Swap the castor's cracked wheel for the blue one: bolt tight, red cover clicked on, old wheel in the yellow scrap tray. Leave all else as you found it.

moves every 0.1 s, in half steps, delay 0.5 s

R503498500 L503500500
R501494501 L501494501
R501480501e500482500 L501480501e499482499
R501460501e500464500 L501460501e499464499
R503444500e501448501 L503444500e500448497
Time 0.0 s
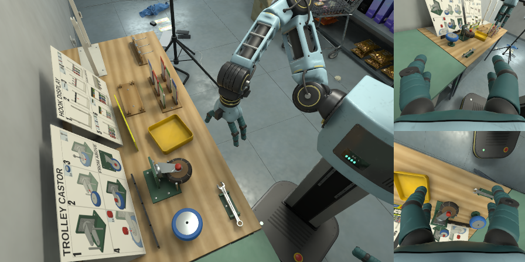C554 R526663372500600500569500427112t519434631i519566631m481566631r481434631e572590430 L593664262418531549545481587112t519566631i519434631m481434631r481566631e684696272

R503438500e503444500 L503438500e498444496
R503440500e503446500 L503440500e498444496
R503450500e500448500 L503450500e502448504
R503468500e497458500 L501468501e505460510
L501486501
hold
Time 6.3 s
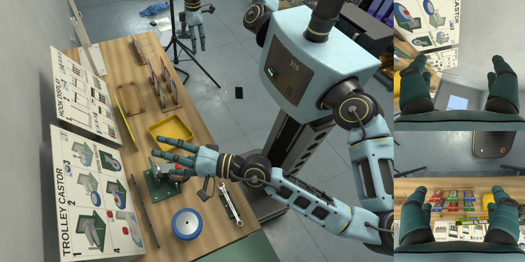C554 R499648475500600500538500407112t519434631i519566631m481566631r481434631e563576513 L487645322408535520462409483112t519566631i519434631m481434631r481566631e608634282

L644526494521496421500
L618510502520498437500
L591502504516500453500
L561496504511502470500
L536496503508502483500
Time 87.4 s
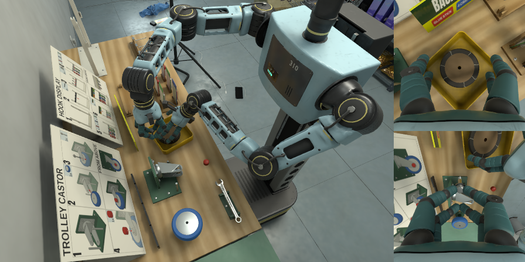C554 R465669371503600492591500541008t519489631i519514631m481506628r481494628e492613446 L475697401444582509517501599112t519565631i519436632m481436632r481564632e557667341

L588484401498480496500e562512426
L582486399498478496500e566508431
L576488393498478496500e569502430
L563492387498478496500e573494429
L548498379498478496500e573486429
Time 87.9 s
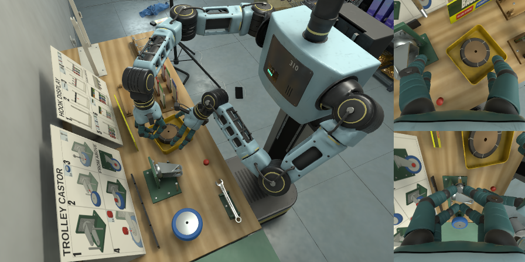C554 R465669371503600492591500541008t519489631i519514631m481506628r481494628e492613446 L490688384443582503506501600112t518566631i519434631m481434631r481566631e566671327

L530502373499478499500e571480432
L514506372499478499500e565476438
L499510371499478499500e556472445
L490512372499478499500e549470453
L484512372497480500500e542470460
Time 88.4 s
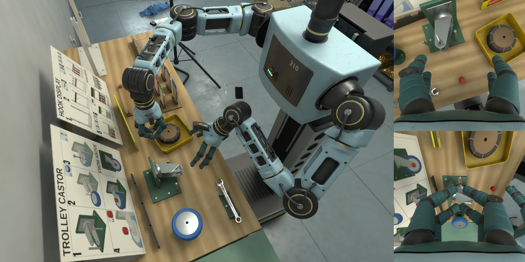C554 R465669371503600492591500541008t519489631i519514631m481506628r481494628e492613446 L504686361445584495491500600112t518566631i519434631m481434631r481566631e582671312

L482512372499480501500e538470464
L480512373499480501500e531472469
Rt499507497i501488495 L482512378499480501500e523474475
Ri501488495 L486510397499484501500
Ri501488495 L491508421499488501500
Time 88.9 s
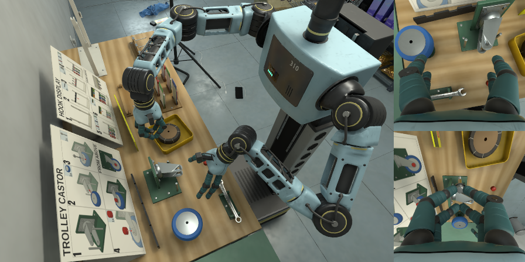C554 R465669371503600492591500541008t519489631i519514631m481506628r481494628e492613446 L504688333447584486476500597112t518566631i519434631m481434631r481566631e594665300

Ri501488495 L495504455499492501500
Ri501488495
hold
L501498501
hold
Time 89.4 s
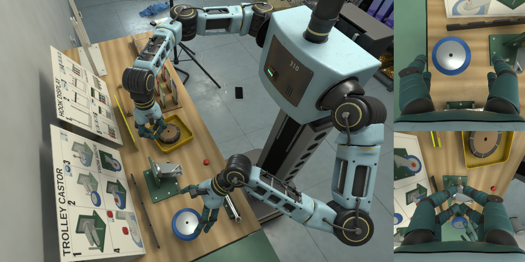C554 R465669371503600492591500541008t518489631i519514631m481506628r481494628e492613446 L501691309449584480464500593112t518566631i519434631m481434631r481566631e600660295

hold
hold
hold
L502498504
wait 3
L494514500501500499500
L486532498501502499500
L481546497
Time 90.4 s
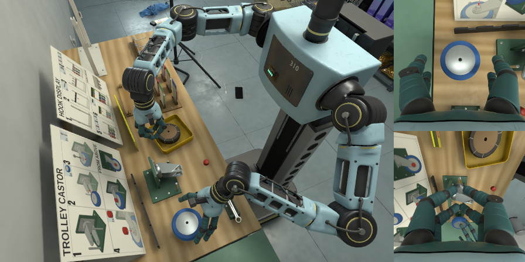C554 R465669371503600492591500541008t518489631i519514631m481506628r481494628e492613446 L500691306449583478462501592112t518566631i519434631m481434631r481566631e600660295

L481550494
L486544495
L490534496
L494520500
hold
hold
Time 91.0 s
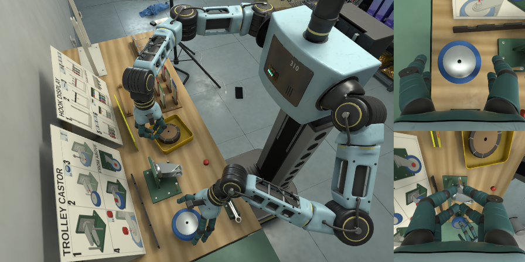C554 R465669371503600492591500541008t518489631i519514631m481506628r481494628e492613446 L497698306450584480463500593112t518566631i519434631m481434631r481566631e598662297

Lt500494500i500506500m500506500r500494500
L501498501t500488500i500513500m500512500r500488500
Lt500488500i500512500r500488500
Lt500489500i500511500m500510500r500489500
Lt500499500i500502500m500501500r500498500
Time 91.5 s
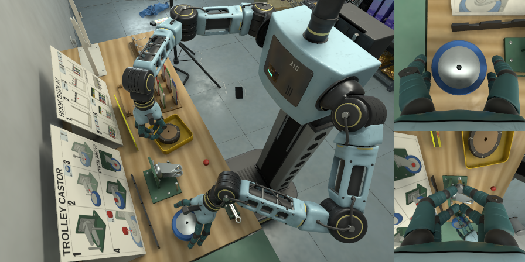C554 R465669371503600492591500541008t518489631i519514631m481506628r481494628e492613446 L496703305450584479463500593112t518566631i519434631m481434631r481566631e598663298

Lt500491501i500516502m500513502r500487502
Lt500482501i500530501m500528501r500473501
Lt500476501i500538499m500536499r500465499
Lm500534499
hold
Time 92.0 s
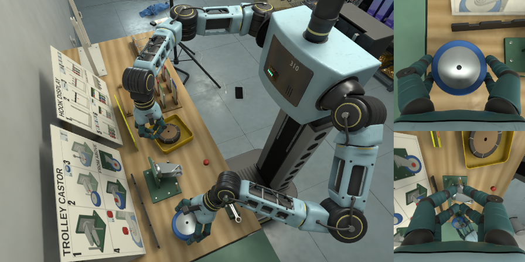C554 R465669371503600492591500541008t518489631i519514631m481506628r481494628e492613446 L496703305450584479463500593093t518554631i519445631m481445632r481553631e598663298

hold
L501486501
L501472501
L501456501
L502448504e487484488
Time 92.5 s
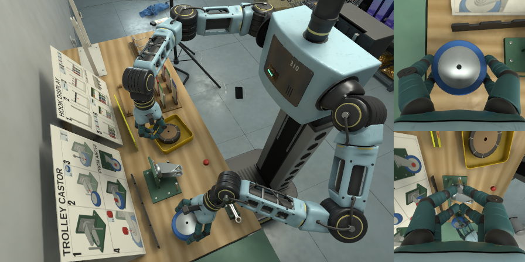C554 R465669371503600492591500541008t518489631i519514631m481506628r481494628e492613446 L496702305450584479463500593088t519552631i519447632m481448632r481550632e598663298

L509442517
L518444533
L534466561
L549494586
L558516602
L561524611
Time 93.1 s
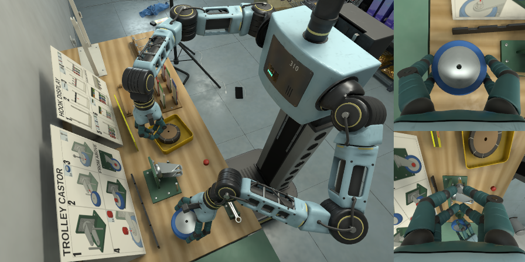C554 R465669371503600492591500541008t518489631i519514631m481506628r481494628e492613446 L496696305450584479463500593088t519552632i519447632m481448632r481550632e597661296

L559526613
L555526615501498499500e496538540
R501500501 L535528619e477542549
L512528620
Ri499487495 L484528618
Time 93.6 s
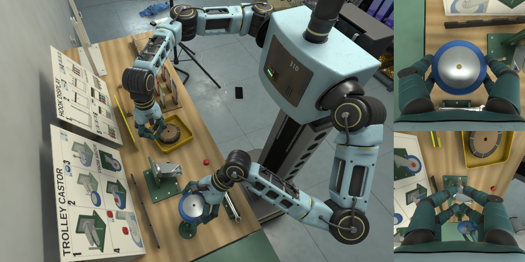C554 R465669371503600492591500541008t518489631i519514631m481506628r481494628e492613446 L504692320449584479463500593088t519552632i519448632m481448632r481550632e599664299

Ri499487495 L464526611
Ri499487495 L459520592
Ri499488495 L466514569e450514552
Ri499488495 L481506542
Ri499488495 L492502520
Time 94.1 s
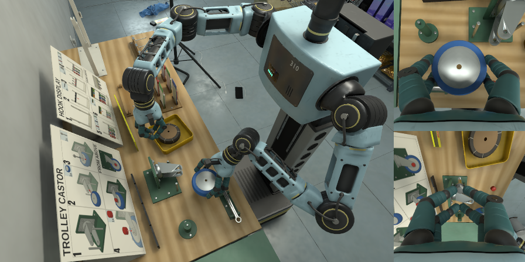C554 R465669371503600492591500541008t518489631i519514631m481506628r481494628e492613446 L512698344450584479462500592088t519552632i519448632m481448632r481550632e594673310

Ri499488495
Ri498488495
Ri498488495
Ri498487495
Ri498487495
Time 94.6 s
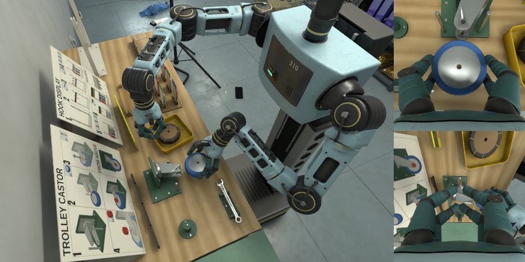C554 R465669371503600492591500541008t518489631i519513631m481506628r481494628e492613446 L504702360451584479462501592088t519552632i519448632m481448632r481550632e585677321

Ri498488495
Ri498488495 L501498499
Ri498488495
Ri498488495
Ri498488495 L503498500i501536498m501533498r501468498
Ri498488495 Li501536498m501533498r501468498
Rt501507497i498488495 Li501536498m501533498r501468498
Ri498488495 Li501536498m501533499r501468498
Ri498488495 L497498500499500501500
Rt500507497i498487495 L489498498496500507500i501536498m501533499r501468498
Ri498487495 L477498493i501536498m501533499r501468498
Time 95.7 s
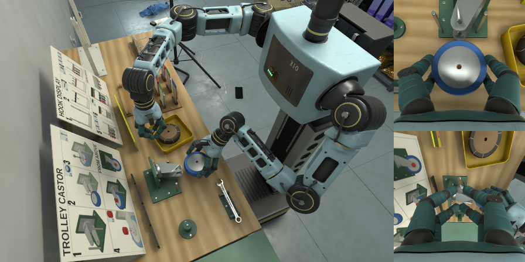C554 R465669371503600492591500541008t518489631i519513631m481506628r481494628e492613446 L504702360450584479462500592088t519552632i519448632m481448632r481550632e585677320

Ri498487495 L468498487497500506500i501536498m501533499r501468498
Ri498488495 L461498483i501536498m501533499r501468498
Ri498488495 L460498482i501536498m501533499r501468498
Ri498488495 L460498482i501536498m501533499r501468498
Ri498488495 L460496485500500503500i501536498m501533499r501468498e474488498
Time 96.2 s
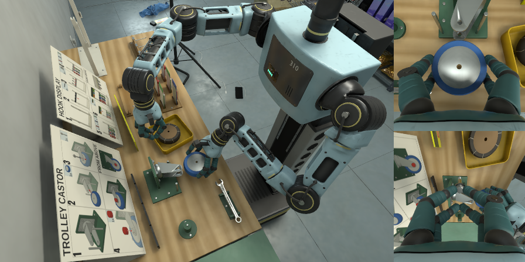C554 R465669371503600492591500541008t519489631i519513631m481506628r481494628e492613446 L503702359449583478462501592088t519552632i519448632m481449632r481550632e584677320

Ri498488495 L464498486i501536498m501533499r501468498
Ri498488495 L468498487i501537498m502533498r501468498
Ri498488495 L475498488i502536498m502533498r502468498
Ri498488495 L480498490i502536498m502533499r502468498
Ri498488495 L484498494i502536498m502533499r502468498
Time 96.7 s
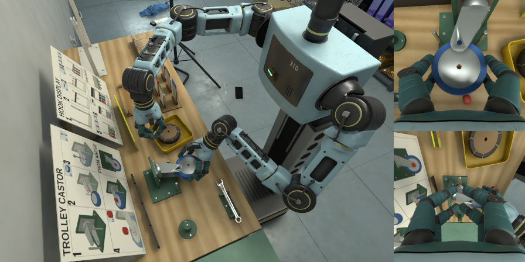C554 R465669371503600492591500541008t519489631i519513631m481506628r481494628e492613446 L494703356448582478462501592088t519552632i519448632m481449632r481550632e580675321

Ri498488495 Li502536498m502533499r502468498
Ri498488495 Li502536498m502533498r502468498
Ri498488495 Li502536498m502533498r502468498
Ri498488495 Li502536498m502533499r502468498
Ri498488495 Li502536498m502533499r502468498
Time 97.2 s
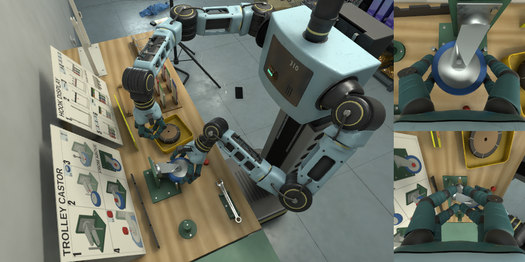C554 R465669371503600492591500541008t519489631i519513631m481506628r481494628e492613446 L488703353447582478462500592088t519552632i519448632m481448632r481550632e577674321

Ri498488495 Lt499483501i501528500m501525500r501476500
Ri498488495 Lt500494501i500509501m500508501r500492501
Ri498488495 Lt500501500i500499500m500499500r500501500
Ri498488495 Lt500503500i500497500m500497500r500503500
Ri498488495 Lt500505500i500495500m500496500r500504500
Ri498488495 Lt500511500i500490500m500489500r500511500
Ri498488495 Lm500489499r500511499
Ri498488495 Lt500505499i500495499m500494499r500507499
Ri498488495 L504496501
Ri498488495 L514480505
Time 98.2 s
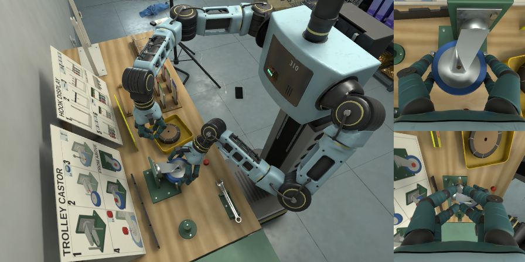C554 R465669371503600492591500541008t519489631i519513631m481506628r481494628e492613446 L487702353447582478462500592094t519554631i519445631m481445632r481553632e577674321

Ri498488495 L529460510
Ri499488495 L543436515
Ri499488495 L553424513500504500500e501494487
Ri499488495 L556428486499514501500e521488459
R504498498i499488495 L556442451499526501500e549478428
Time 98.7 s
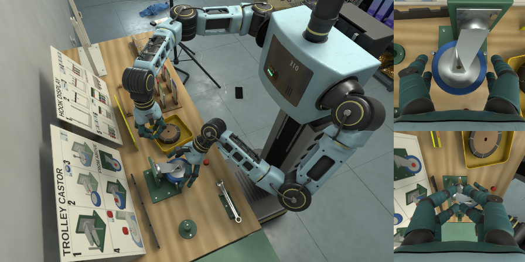C554 R465669371503600492591500541008t519489631i519513631m481506628r481494628e492613446 L487702353447582478462500592112t519564631i519436631m481436631r481564631e577674321

R516500488500492500500i499487495 L553458421499536504500e582466404
R531502475500484500500i499487495 L551468406500542506500e603450394
R550504457500472500500i499488495 L551472400499546507500
R567506445500464500500i499488495 L551474400499548507500
R577508437500458500500i499488495 L551474400497548506500
